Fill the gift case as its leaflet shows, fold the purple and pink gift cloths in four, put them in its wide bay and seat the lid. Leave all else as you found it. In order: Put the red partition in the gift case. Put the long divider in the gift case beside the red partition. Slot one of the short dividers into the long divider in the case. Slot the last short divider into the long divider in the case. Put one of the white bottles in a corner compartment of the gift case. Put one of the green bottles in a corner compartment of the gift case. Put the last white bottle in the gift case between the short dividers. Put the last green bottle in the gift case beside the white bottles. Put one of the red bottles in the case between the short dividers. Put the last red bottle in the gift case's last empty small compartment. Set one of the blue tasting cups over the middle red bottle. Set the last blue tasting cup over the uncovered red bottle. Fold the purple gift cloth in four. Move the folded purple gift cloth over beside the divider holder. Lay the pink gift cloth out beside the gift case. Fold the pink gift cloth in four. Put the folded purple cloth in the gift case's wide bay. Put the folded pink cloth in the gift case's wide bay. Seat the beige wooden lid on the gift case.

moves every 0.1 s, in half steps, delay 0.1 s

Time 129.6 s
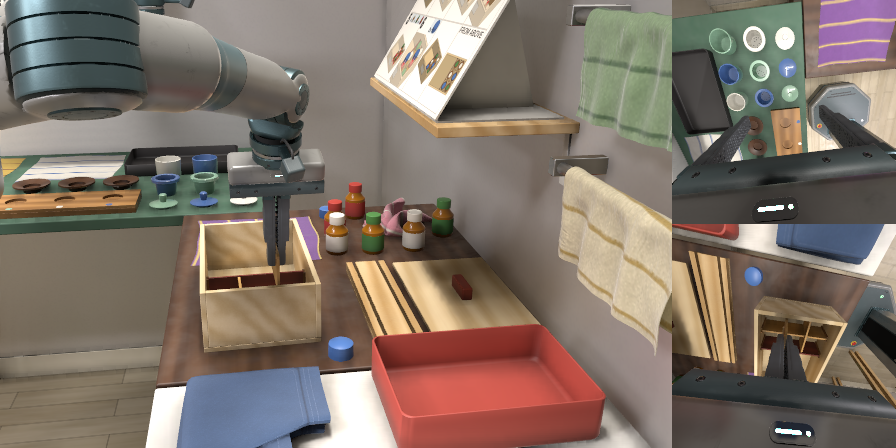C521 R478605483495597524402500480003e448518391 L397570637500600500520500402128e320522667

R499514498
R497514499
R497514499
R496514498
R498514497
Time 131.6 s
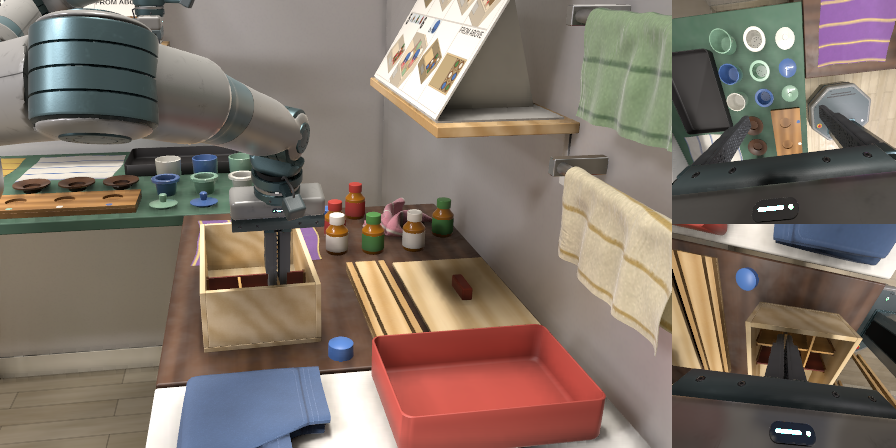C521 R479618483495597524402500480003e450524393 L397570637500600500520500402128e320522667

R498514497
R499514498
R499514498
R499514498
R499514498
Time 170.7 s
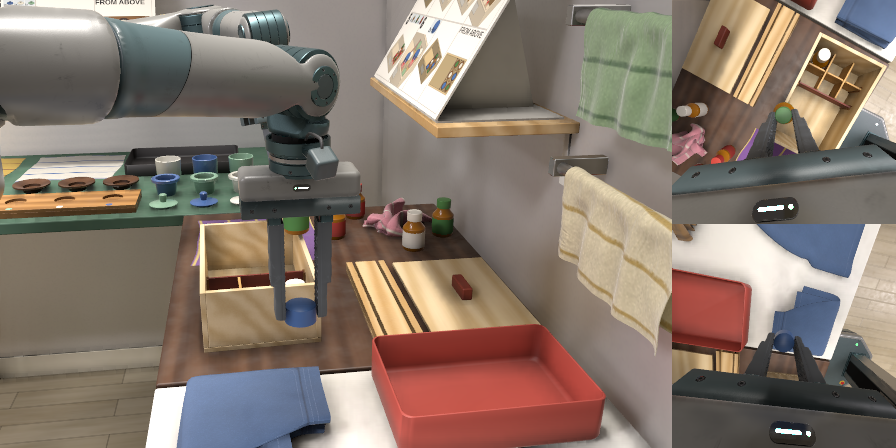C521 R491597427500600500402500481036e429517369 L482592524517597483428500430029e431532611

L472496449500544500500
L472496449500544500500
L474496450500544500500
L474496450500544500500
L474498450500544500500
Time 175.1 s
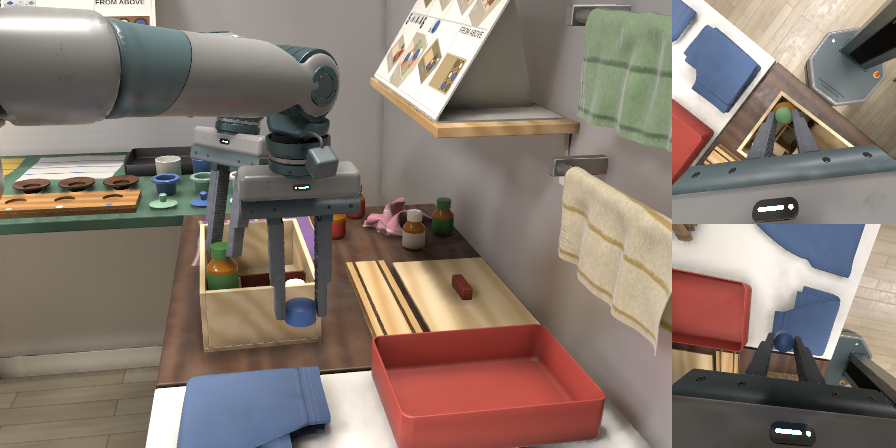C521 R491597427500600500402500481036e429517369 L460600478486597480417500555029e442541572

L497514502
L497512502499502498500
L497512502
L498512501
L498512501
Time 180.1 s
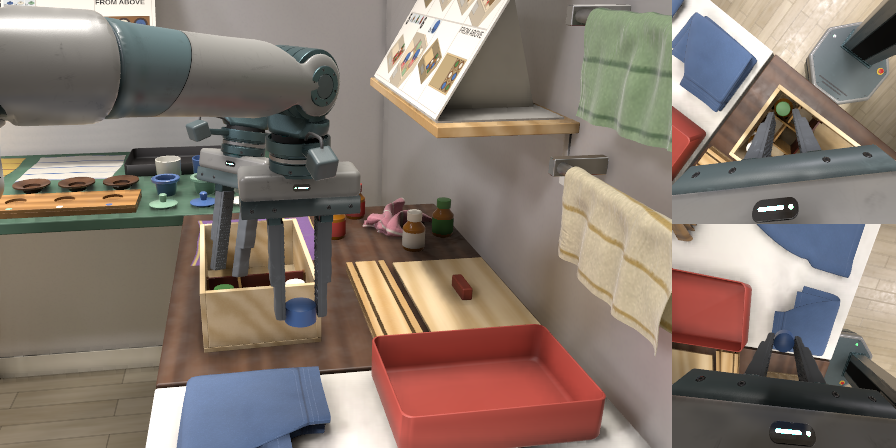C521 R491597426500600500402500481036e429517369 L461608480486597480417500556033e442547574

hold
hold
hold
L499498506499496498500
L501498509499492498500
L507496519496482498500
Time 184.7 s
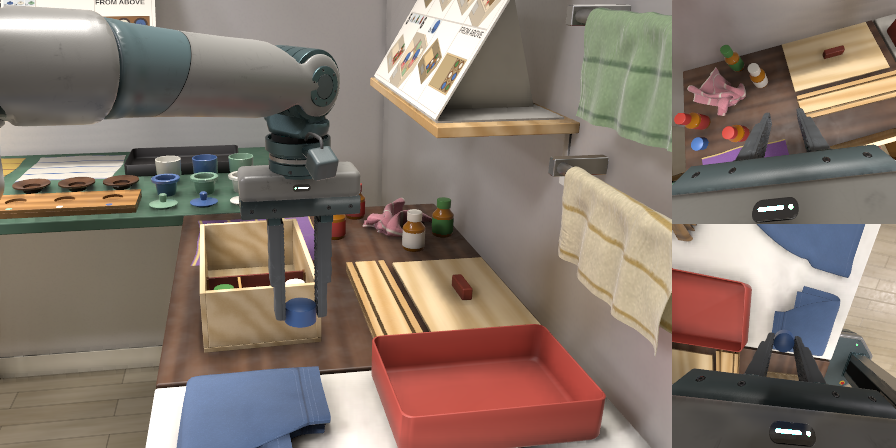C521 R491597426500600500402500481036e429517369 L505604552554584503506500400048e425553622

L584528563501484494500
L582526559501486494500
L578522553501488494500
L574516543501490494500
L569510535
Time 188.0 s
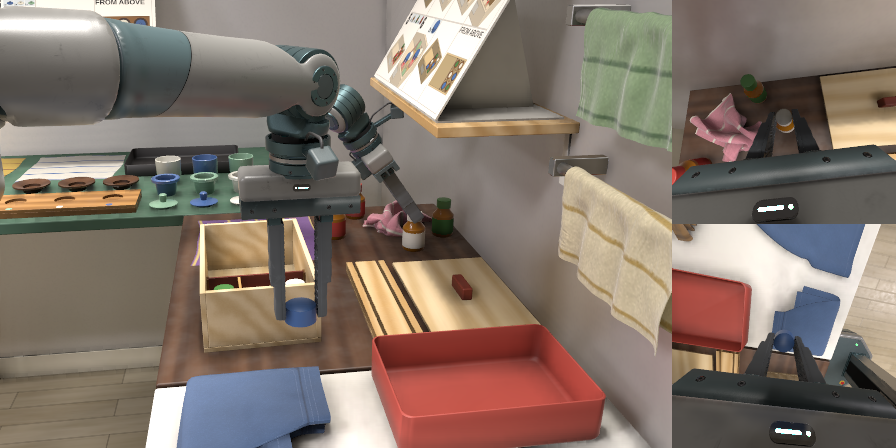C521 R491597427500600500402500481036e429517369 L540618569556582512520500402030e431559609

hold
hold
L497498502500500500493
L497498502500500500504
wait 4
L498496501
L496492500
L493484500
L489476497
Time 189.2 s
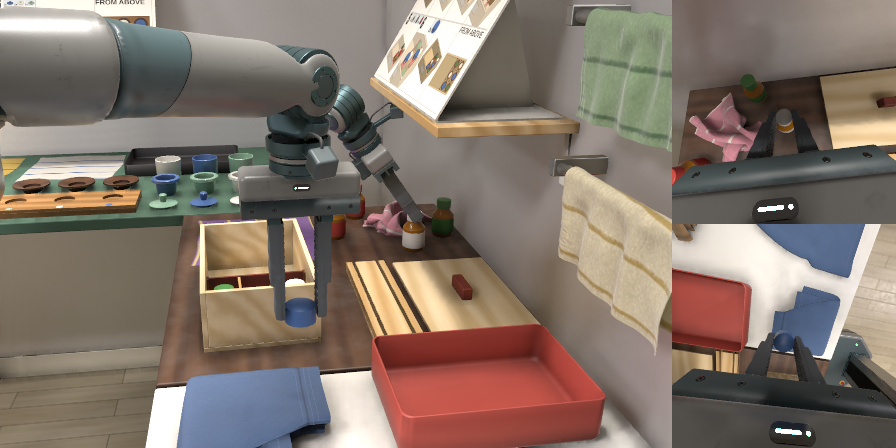C521 R491597426500600500402500481036e429517369 L540618569556582511520500402029e431559609

L477468493
L464464487
L446462482
L434462478e484480531
L423464475
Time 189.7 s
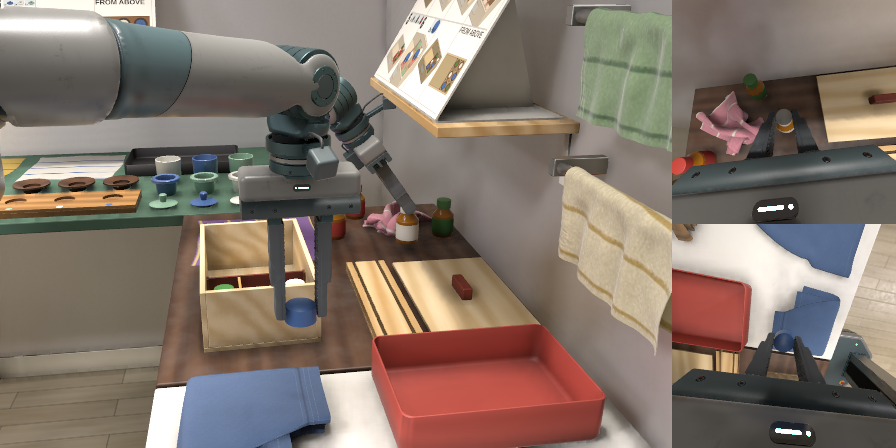C521 R491597427500600500402500481036e429517369 L536613568556582511520500402029e430557613

L419464473
L418462467
L418460464
L417458458
L417456455e497478507
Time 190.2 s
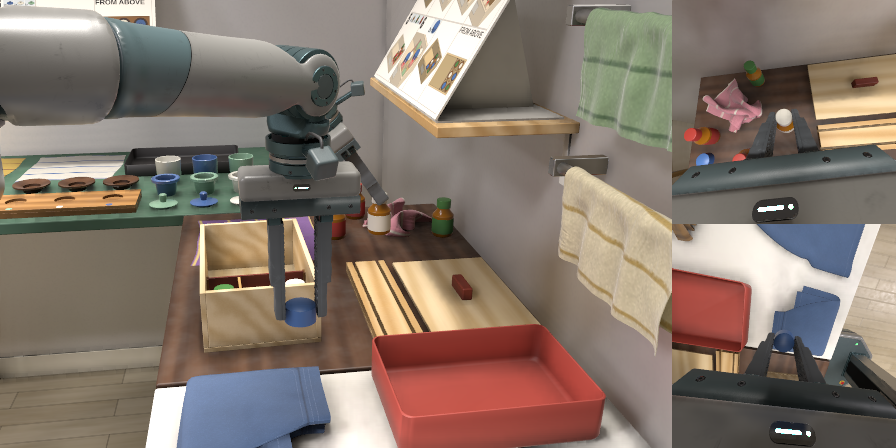C521 R491597427500600500402500481036e429517369 L521606562557582511520499402029e427553619

L419452450e503472498
L419450447e506470494
L422452443e510472486
L421454439
L426460431
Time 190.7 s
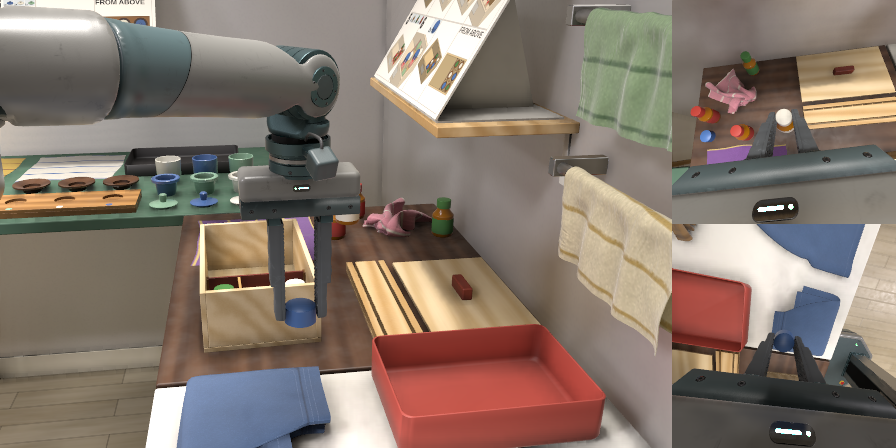C521 R491597426500600500402500481036e429517369 L505597552557582511520499402029e427548619

L429468422
L434480410
L437488400
L440494394
L442496390e540490409
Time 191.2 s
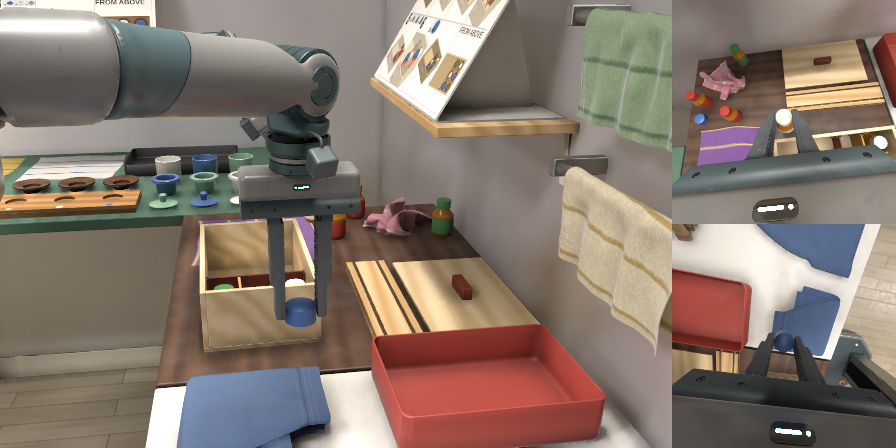C521 R491597426500600500402500481036e429518369 L491591536556582511520500402029e432545610

L444496389e536462404
L445496390e532452402
L442498390e527436400
L443498391e524452395
L445500398e518454394
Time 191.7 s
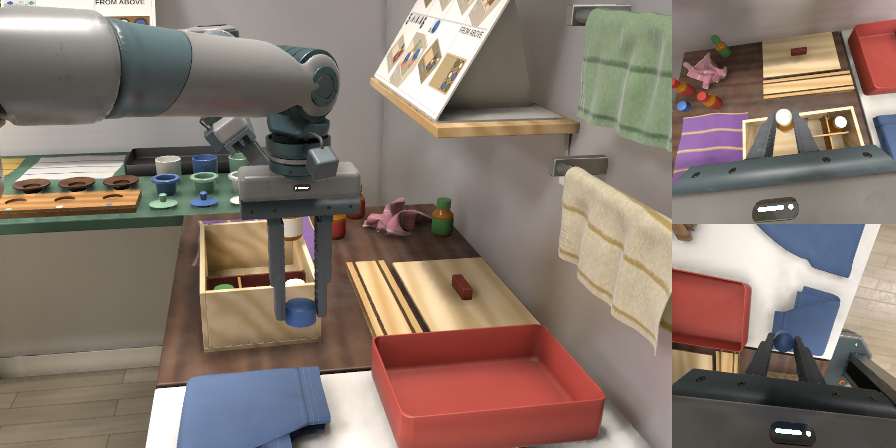C521 R491597426500600500402500481036e429517369 L481591514556582511520500402029e439539591

L451502408e512454403
L460504426e507462418
L468506442500502500500e504478436
L478506462
L486504478
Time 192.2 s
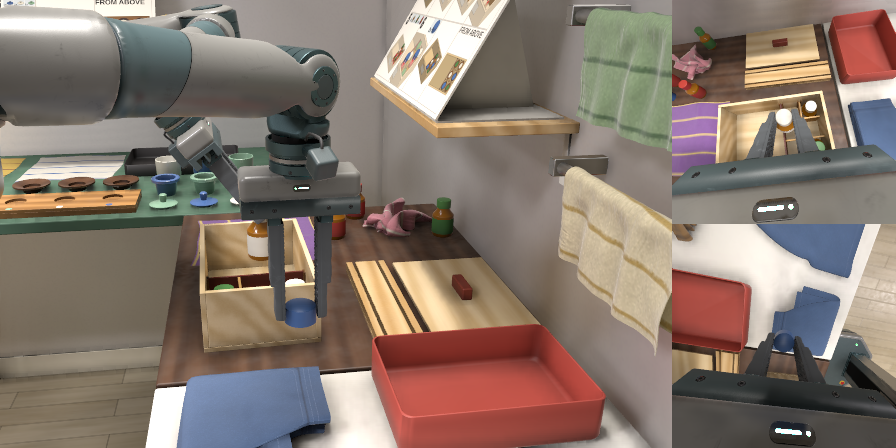C521 R491597426500600500402500481036e429517369 L472592496556582511520500402029e441530573

L494502490
hold
hold
hold
hold
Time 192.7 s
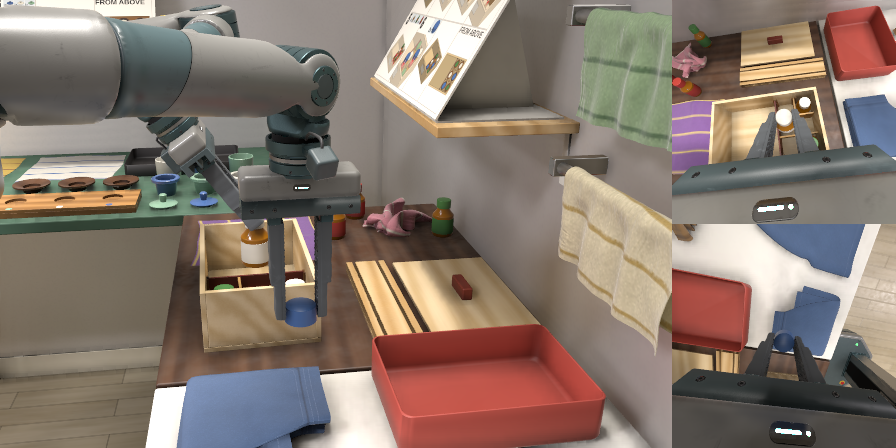C521 R491597426500600500402500481036e429517369 L470593493556582511519500402029e442530570

hold
L498500501
L498504501502500499500
L498508501
L497510499
L497512499
L498512501
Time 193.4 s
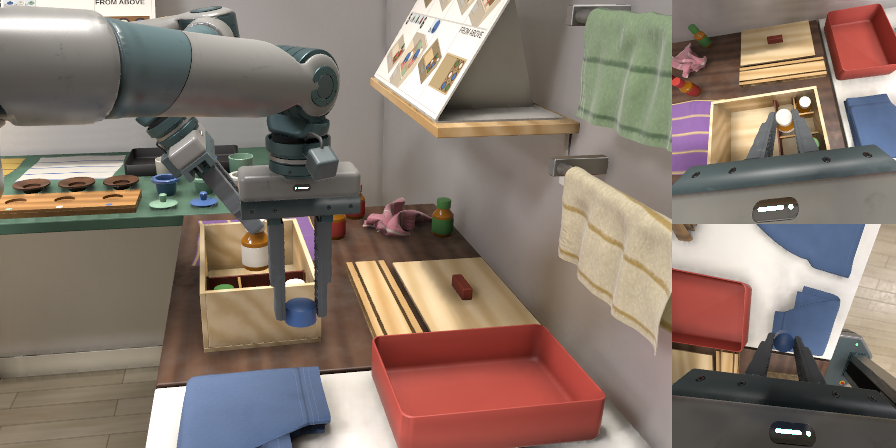C521 R491597426500600500402500481036e429517369 L470595493556582512519501402029e442531569

L497514502
L497514502
L497514502
L498512501
L498512501
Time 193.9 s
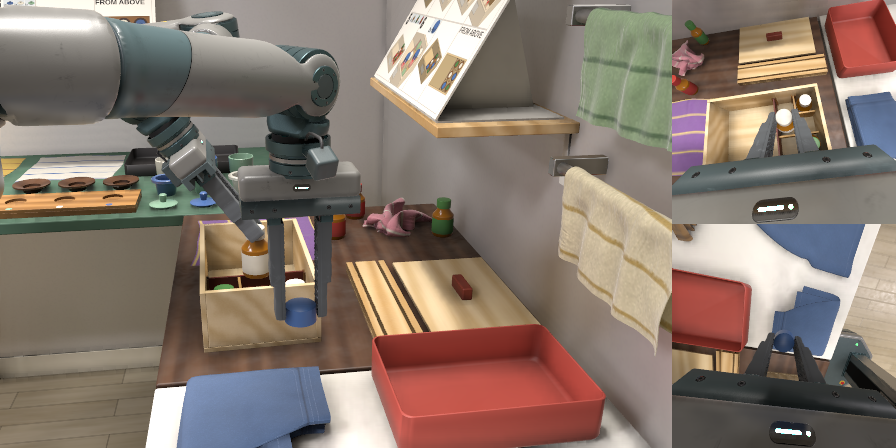C521 R491597427500600500402500481036e429517369 L470598493556582512519501402029e442533569

L498512501
L497514502
L497514502
L497514502
L497512502
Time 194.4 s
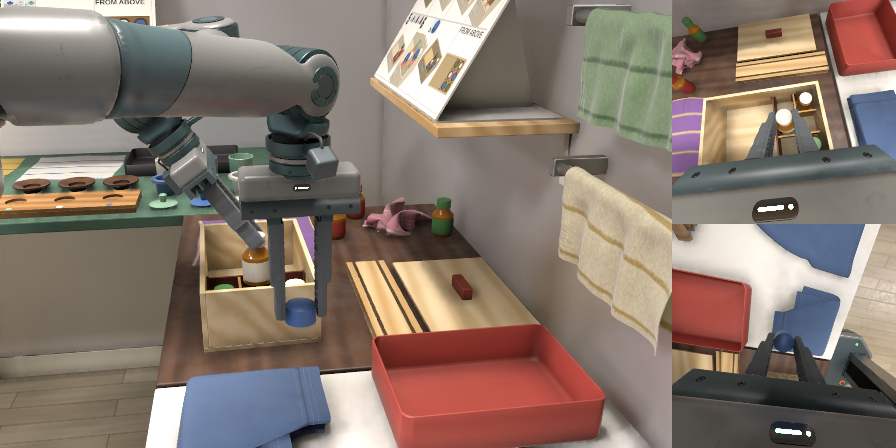C521 R491597426500600500402500481036e429517369 L470601493556582512519501402029e442535569

L497512502
L498512501
L498514501
L498514501
L497514502
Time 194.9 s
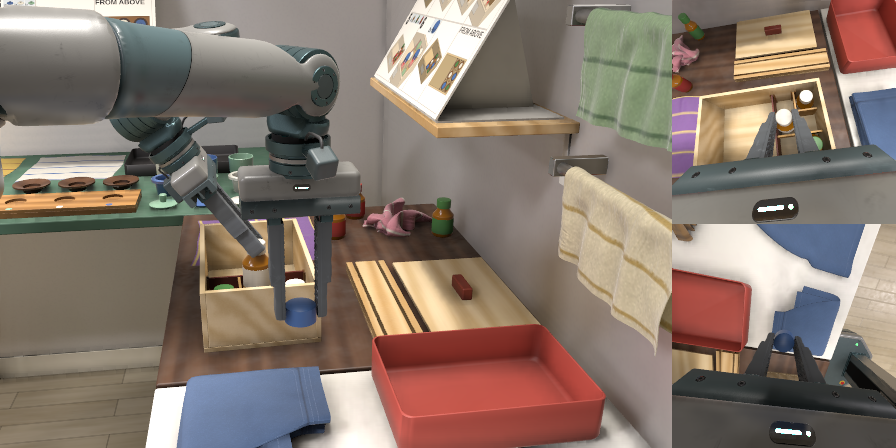C521 R491597426500600500402500481036e429517369 L471604493556582512519501402029e442537569

L497512502
L497512502
L498512501e501508497
L498514501e501508497
L498512501e501508497
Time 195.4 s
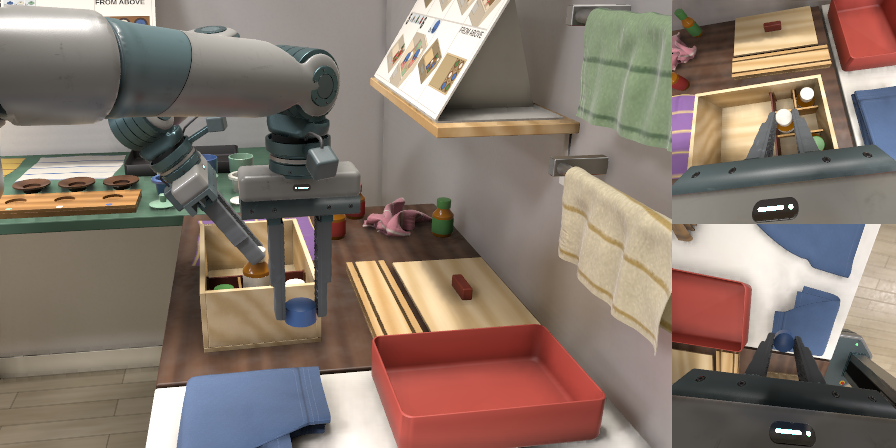C521 R491597427500600500402500481036e429517369 L470607493556582512519501402029e443540568

L497514502e500508500
L497512502
L497514502
L498510501
L498512501
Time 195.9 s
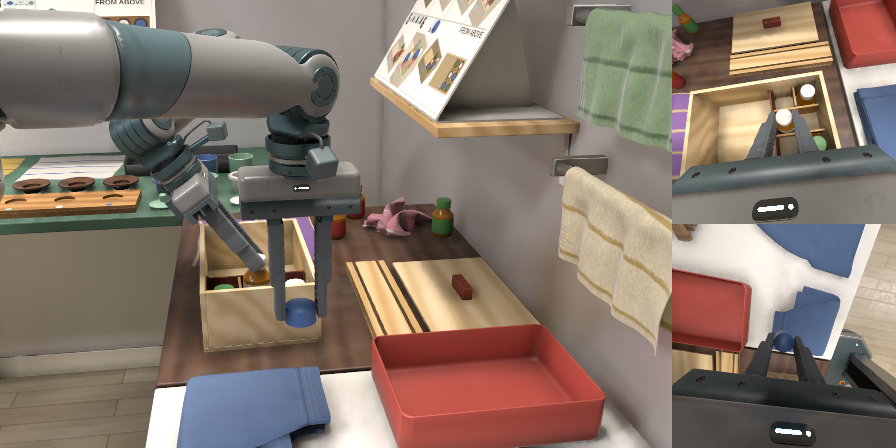C521 R491597426500600500402500481036e429518369 L470610493556582512519501402029e443541568

L498512501
L497514502
L497514502
L497514502
L498514501
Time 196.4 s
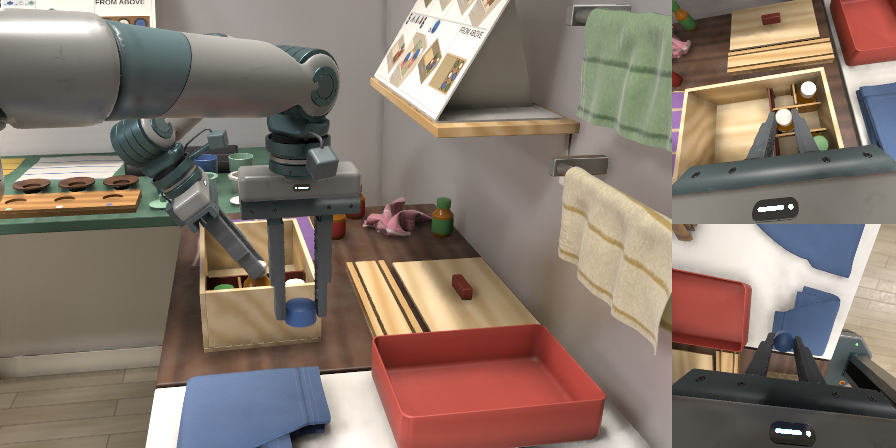C521 R491597426500600500402500481036e429518369 L470613493556582512519501402029e443543568

L497514499
L497512499
L496510500
L497508502
L497498502
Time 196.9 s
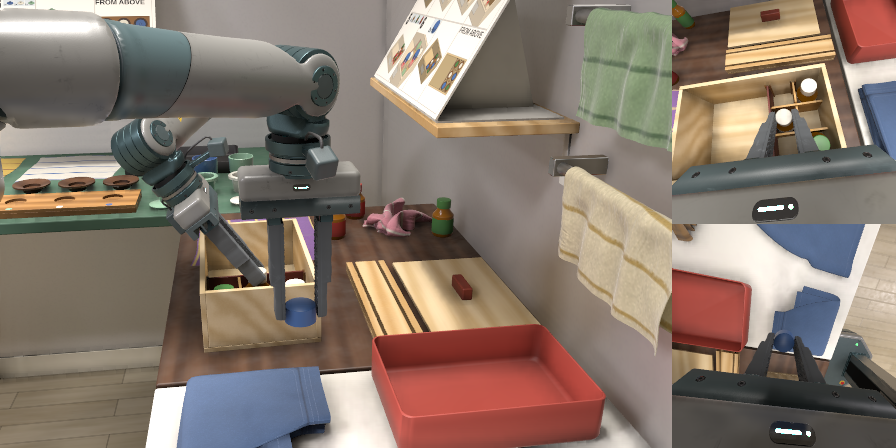C521 R491597427500600500402500481036e429518369 L470616493557582512519501402029e443545568

hold
hold
hold
hold
hold
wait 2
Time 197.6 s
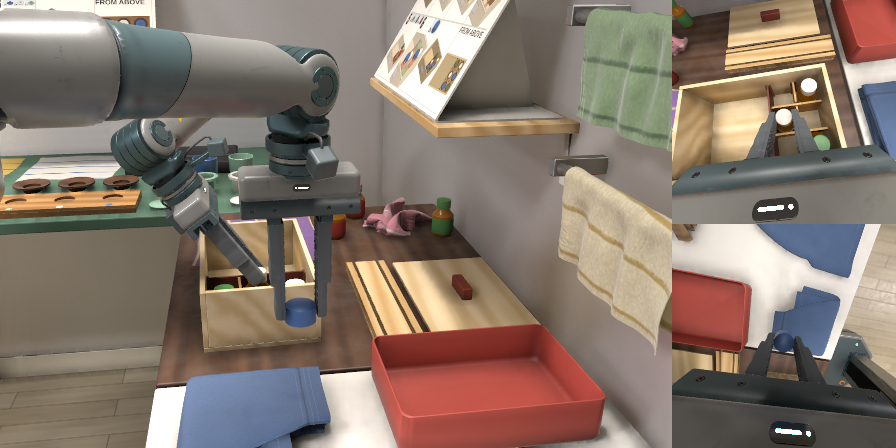C521 R491597426500600500402500481036e429518369 L470616493557582511519500402029e443545568

L498498501500498500500
hold
L498496501500500500510
L498494501500500500503
L497488502500500500505
L496478500
L494466502
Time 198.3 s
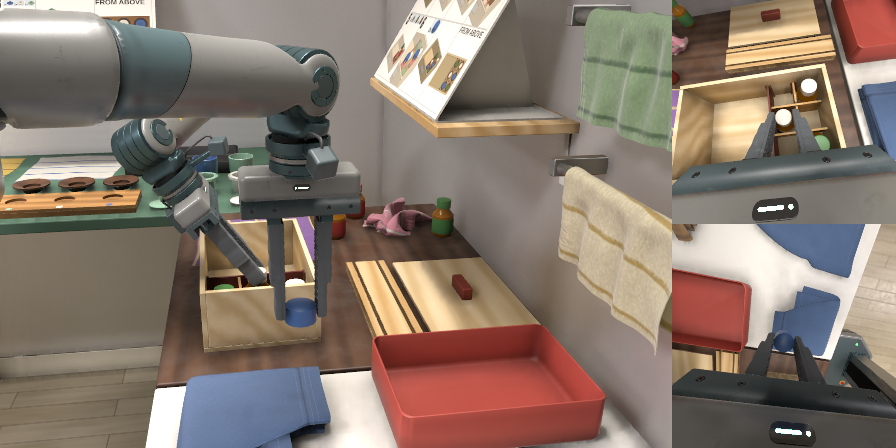C521 R491597426500600500402500481036e429518369 L470615493556582512520501402036e443545568

L493454500
L493450500
L493448500
L494452502
L494462502
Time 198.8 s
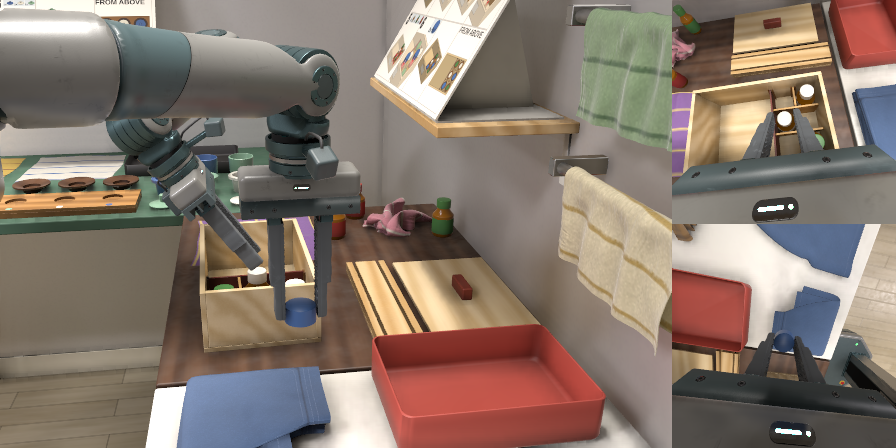C521 R491597426500600500402500481036e429518369 L469608493556582512520501402036e443540568

L494474502
hold
hold
hold
hold
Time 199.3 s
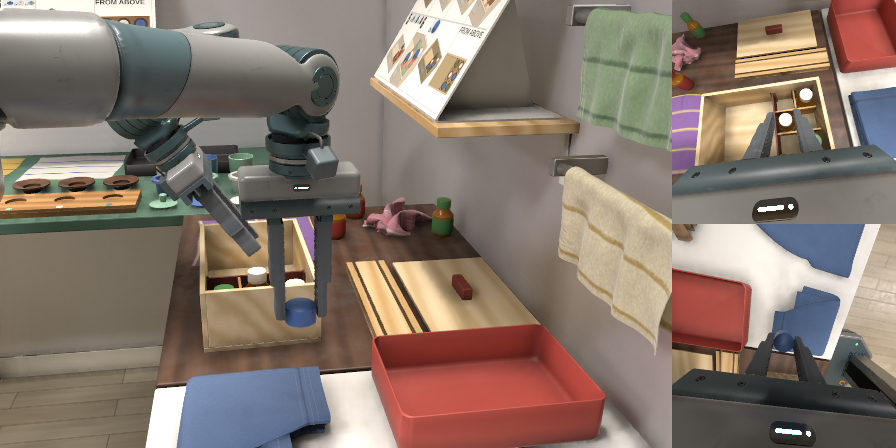C521 R491597426500600500402500481036e429518369 L469603493556582512520501402036e442538568

Re507494503 L504496510499500498500
L511496521501500497503
L525494543500500496500
L535496563500500493503
L548492583502500492500
L557490599501500490500
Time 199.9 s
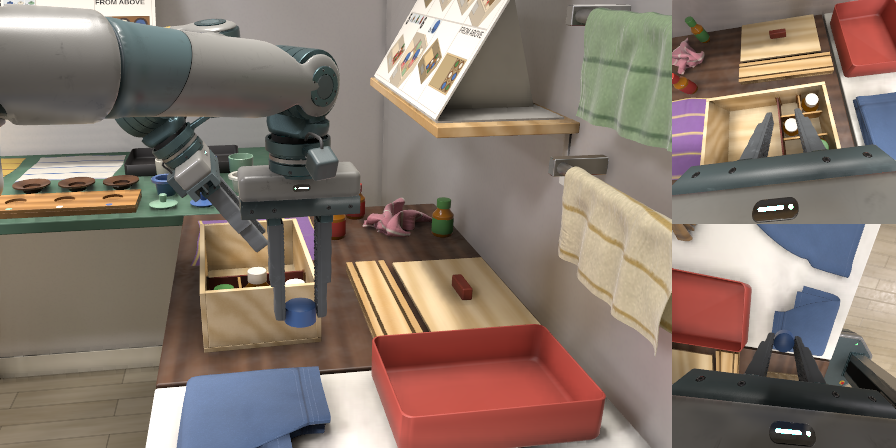C521 R491597426500600500402500481036e430517369 L472602498558581512520500402041e442537573

L562488605501500490500e479488598
L564488609503500489504
L564488609503500489500
L565490608503500489500
L567490609501500490500
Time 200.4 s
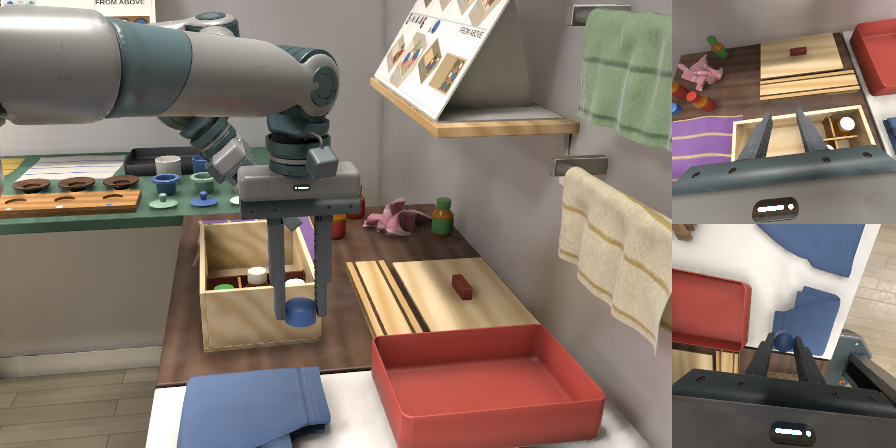C521 R491597427500600500402500481036e429517369 L485601517563577513520500402045e438535592

L565490610501500490503e463500592
L564492609501500490500e462498586
L563494604503500489500
L566502598503500489500
L568508592
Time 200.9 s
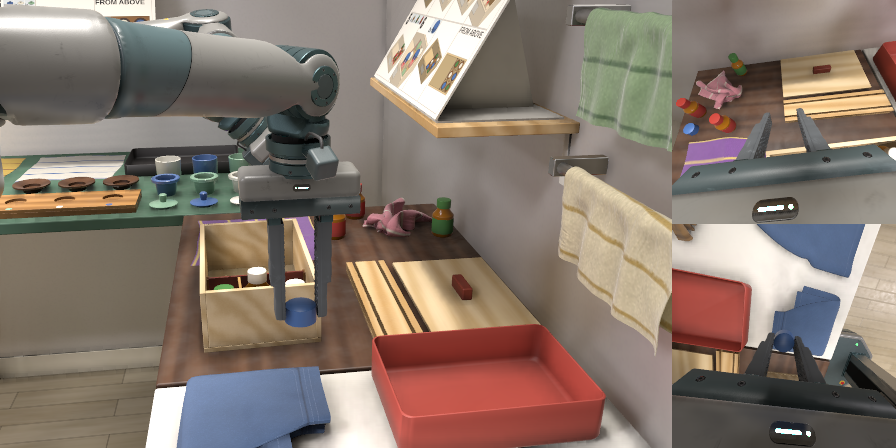C521 R491597427500600500402500481036e429517369 L498599538568572513520500402048e431535610

L567516588500500493500
L568520585500500493500e476522544
L568524582e481522533
L568522582502502492500e481522531
L567524581e486526523
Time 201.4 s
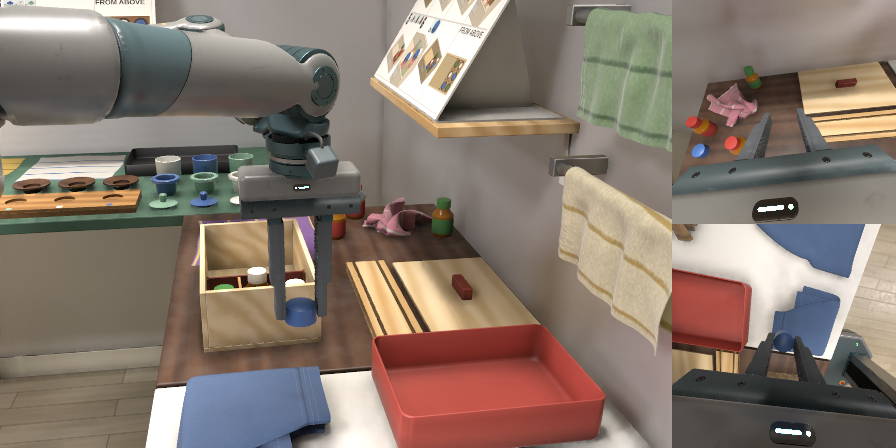C521 R491597427500600500402500481036e429517369 L513603556571569514520499402048e426538620

L567524581501500494500e488526519
L570522577501500494500e493524511
L569518572e498518504
L569516565
L570514562
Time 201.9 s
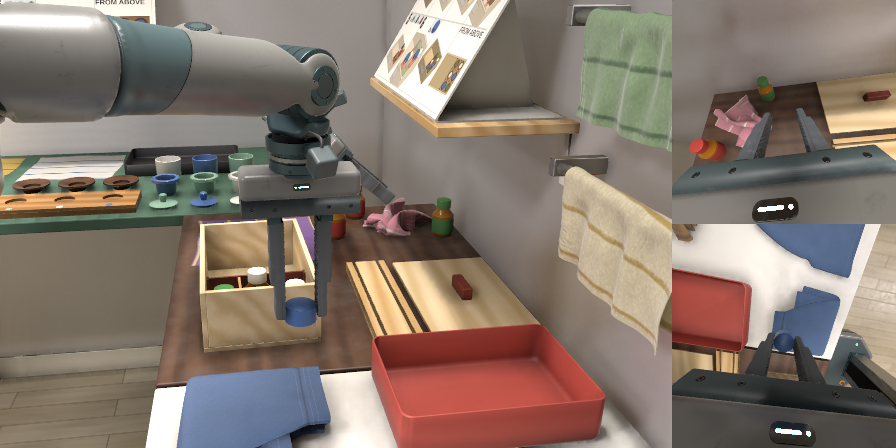C521 R491597427500600500402500481036e429517369 L527607571574566515519500402048e424542624

L571510560
L571510557
L570510551e517512475
Re506496506 L567508546
L560508535
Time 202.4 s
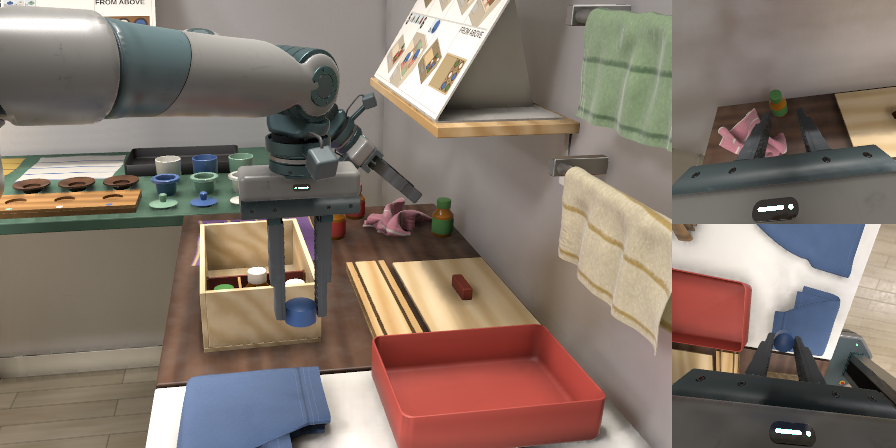C521 R491597427500600500402500481036e429517369 L542611582574566514519500402048e425545622

L551506525
L536506515
L524506508
L513500506
hold
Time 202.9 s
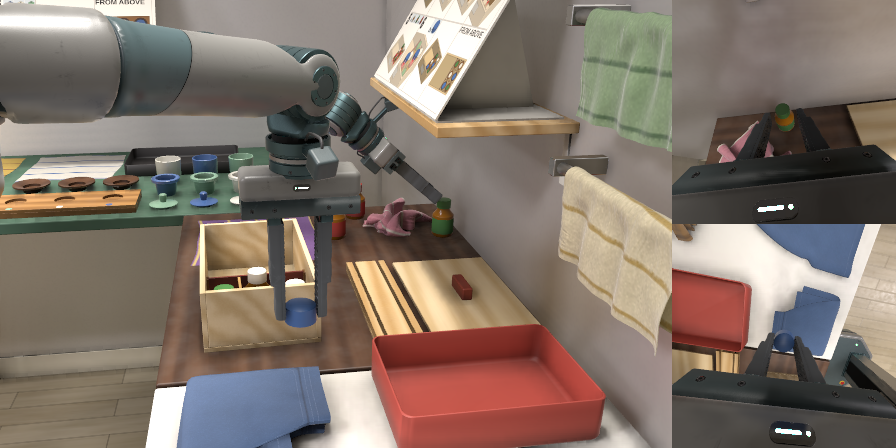C521 R491597427500600500402500481036e429517369 L552613587574566514519500402048e429547616

hold
hold
L501500502
L504504502499500498497
L510510505
L516514507500500500497
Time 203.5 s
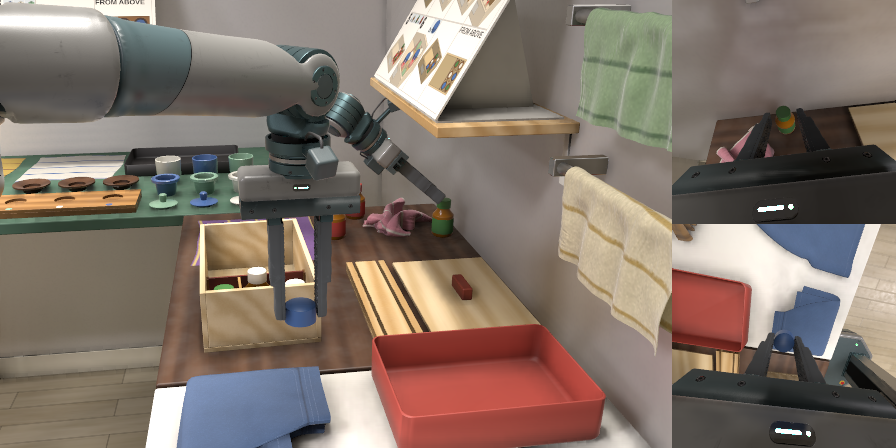C521 R491597426500600500402500481036e429517369 L553613588574566514519500402046e429547616

L519518507
L519518507
L514514508
L510508505
hold
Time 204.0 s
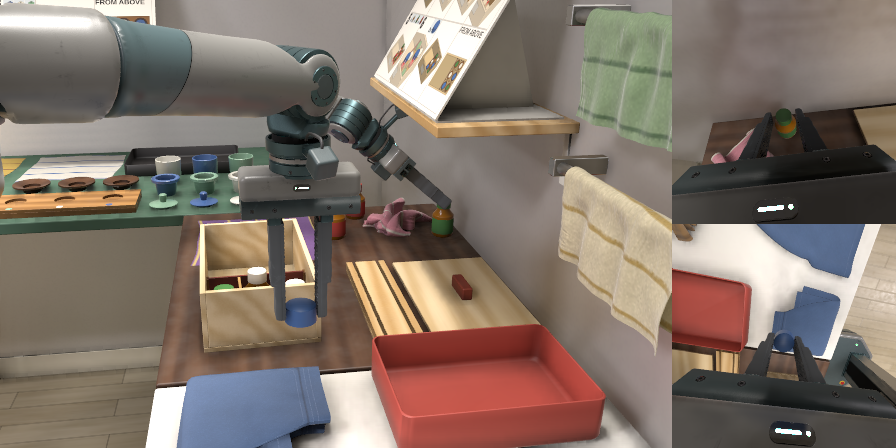C521 R491597426500600500402500481036e429517369 L557617589574566515519500402043e431550612

L501500502501500497497
L498500501499500498497
L497500502499500498493
L497498502500500500500
L497498502500500500497
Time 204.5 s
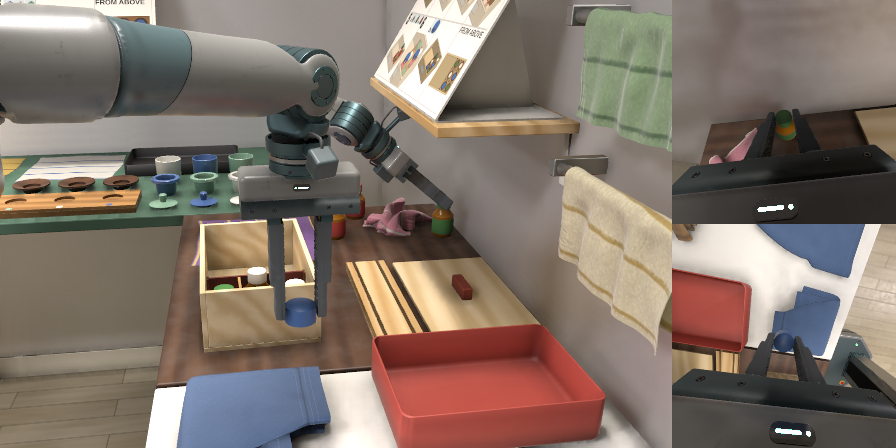C521 R491597427500600500402500481036e429517369 L558617589574565514519499402033e431551611

L496498500500500500493
hold
L497498502500500500493
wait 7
L497494499
L497492499
L496486498
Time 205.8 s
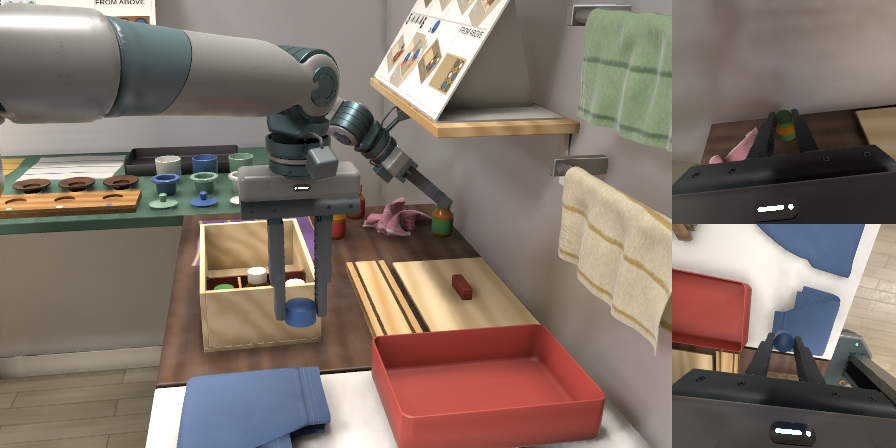C521 R491597426500600500402500481036e429517369 L558617589574565514519500402029e431551611

L493480493
L488478481
L484478470
L477482456
L471484443
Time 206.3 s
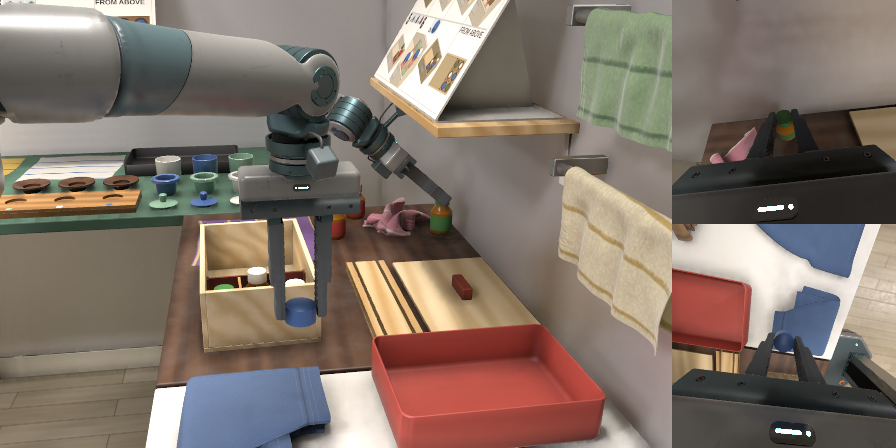C521 R491597427500600500402500481036e429517369 L556614586574565515519500402029e431550612

L464486435e507486489
Re506500506 L460484433
L451480437
L438476442
L426468447e493476516
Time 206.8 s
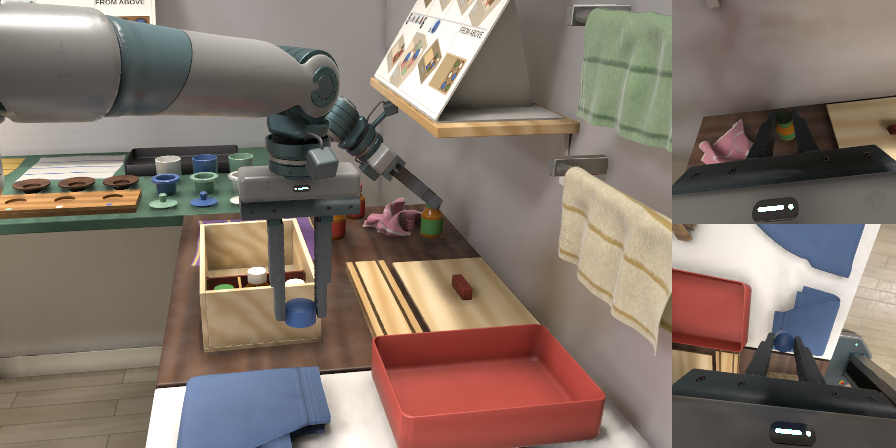C521 R491597426500600500402500481036e429516369 L549612573574565515519500402029e431547611

L419460450e488470522
L412460451e490468518
L411460452e488474519
L410460451e491470513
L410460448
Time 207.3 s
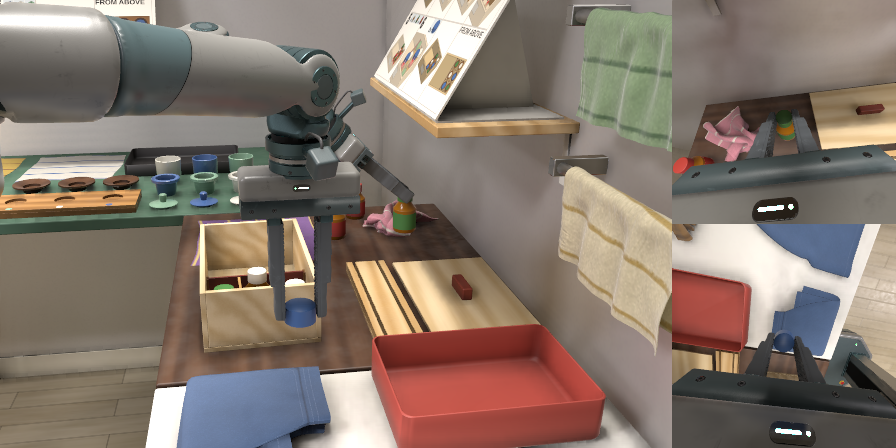C521 R491597426500600500402500481036e429517369 L533605563575565514519500402029e429541616

L414458446
L416460442
L420460437
L422462433e513474473
L423462430e516472466
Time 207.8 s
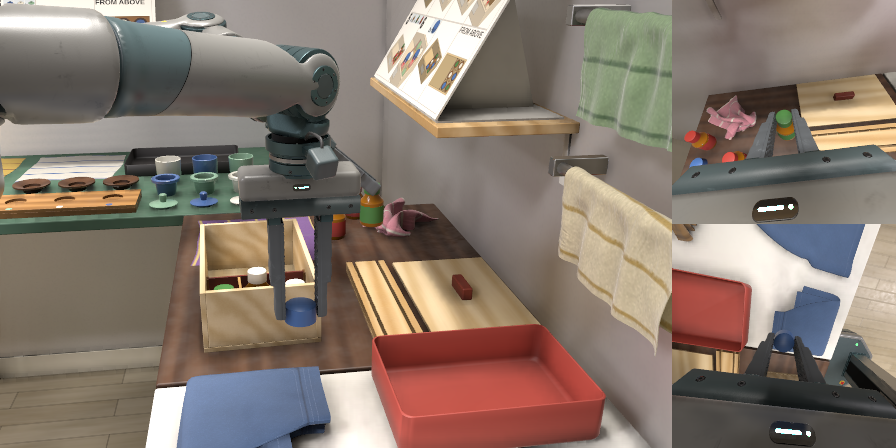C521 R491597427500600500402500481036e429517369 L517597552574565514519500402029e428536617

L424464428e520472457
L427468421e523478450
L432474415e526482441
L439484406
L445488398
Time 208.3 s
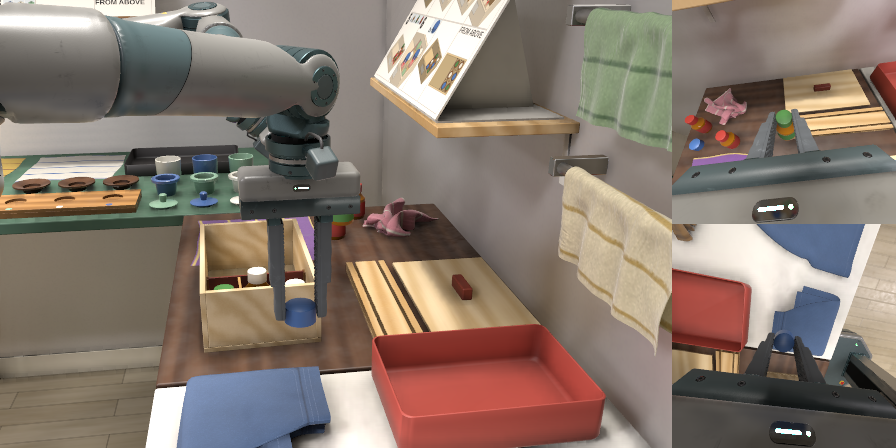C521 R491597427500600500402500481036e429517369 L503591536574565514519500402029e432531609

L446494392
L448496388e535502395
L450498387e532502390
L450498387e528504388
L453500395e523506393
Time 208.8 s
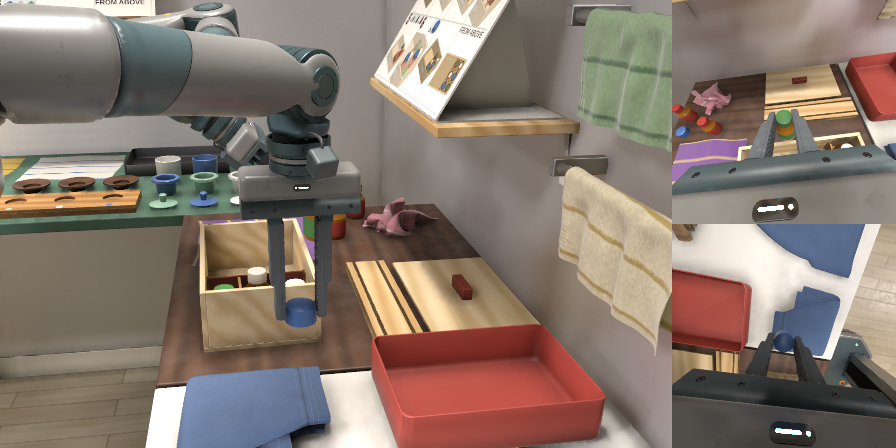C521 R491597426500600500402500481036e429517369 L493591514574565515520500402029e438531590

L455502403e518510397
L464504421e512510414
L472506437500500500500e508510431
L481506462
L488506477
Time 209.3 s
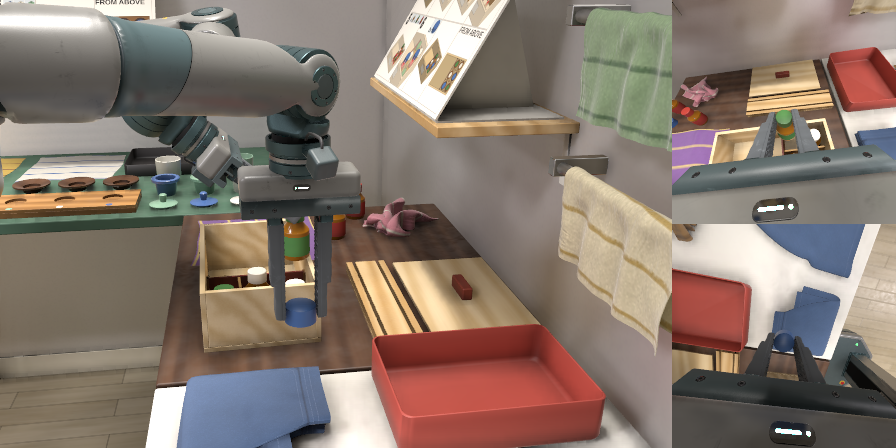C521 R491597426500600500402500481036e429516369 L485592497574565515520500402029e442532571

hold
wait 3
L497498502
L495500503
L493504504
L493508504
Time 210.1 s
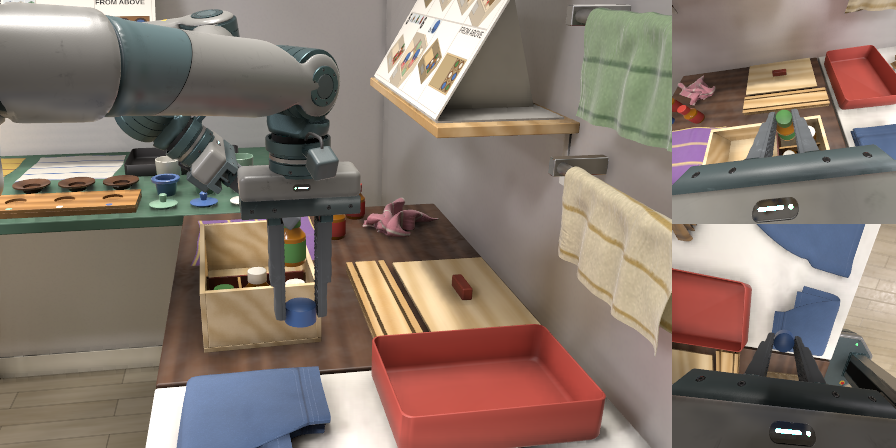C521 R491597426500600500402500481036e429516369 L485593495574566515520500402029e442533568

L495510503
L495512503
L497512502
L497514502
L497514502
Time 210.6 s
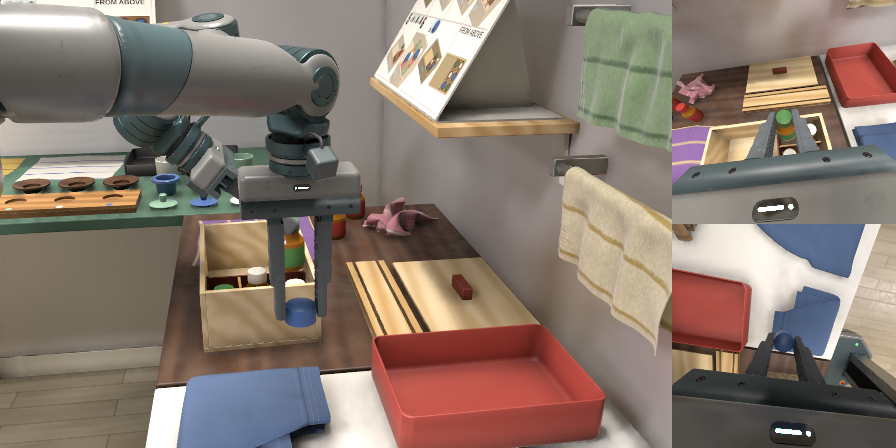C521 R491597426500600500402500481036e429516369 L484595496574566515520500402029e442534568

L497514502500498500500
L497512499
L497512499
L498512501
L497512502
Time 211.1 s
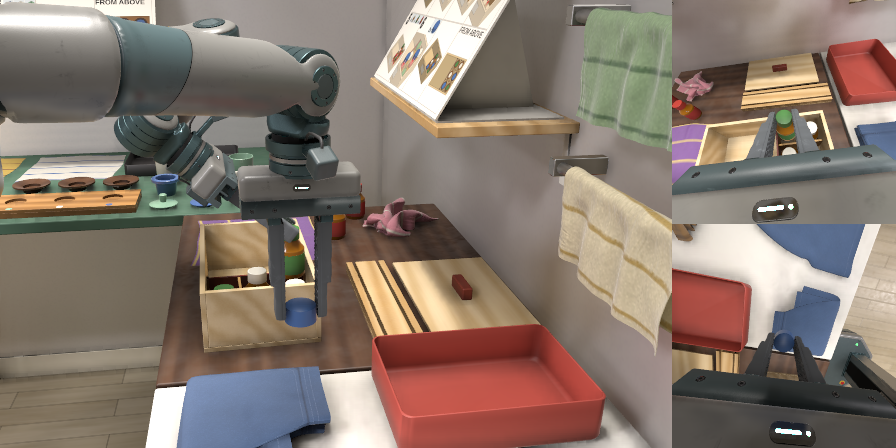C521 R491597426500600500402500481036e429516369 L484598495574566516520500402029e443537568

L497512502
L497514502
L498514501
L498514501
L498512501e501508497
